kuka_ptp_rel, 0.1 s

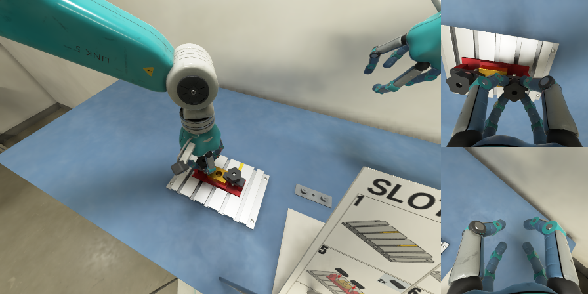R joints 57 82 -82 127 -139 61 21, 432 -376 244, 49 -11 -86, -53 -83 -20, 43, tips 0 -28 123, 28 0 123, 0 28 123, -28 0 123. L joints 73 12 -102 79 -103 60 -160, 366 11 79, -2 1 -100, -38 92 1, 27, tips 0 20 123, 20 0 123, 0 -20 122, -20 0 123. Torso joints 644. Base. Head -6 52. Camera 151 -8 411, 61 -6 -79, -10 -99 0

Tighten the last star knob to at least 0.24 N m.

L: PTP_REL {A1 -0.22, A2 0.07, A3 0.23, A4 -0.05, A5 -0.04, A6 0.09, A7 1.84}
L: GRIP(29.8)
L: SET_thumb({thumb_x 0.0, thumb_y 1.4, thumb_z 0.2})
L: SET_index({index_x 1.9, index_y 0.0, index_z -0.2})
L: SET_middle({middle_x 0.0, middle_y -1.4, middle_z -0.2})
L: SET_ring({ring_x -1.5, ring_y 0.0, ring_z -0.2})
